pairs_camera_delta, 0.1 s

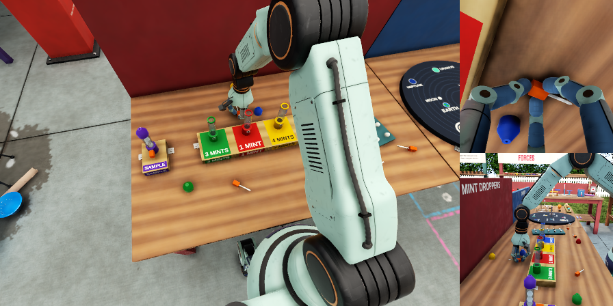R 39 -166 842, -1 40 92, -21 -90 39, 17, tips 0 -16 147, 15 9 147, -14 8 147. Base. Head -14 62. Camera 685, 0 -47 -88

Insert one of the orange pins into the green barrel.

position x=+0 y=-1 z=-2 grip=-17 thumb thumb_x=+0 thumb_y=+6 thumb_z=-4 index index_x=-8 index_y=-4 index_z=-5 middle middle_x=+9 middle_y=-5 middle_z=-6 | base forward=+0 left=+0 turn_left=+0.0 | head pan=+0.1 tilt=+0.0
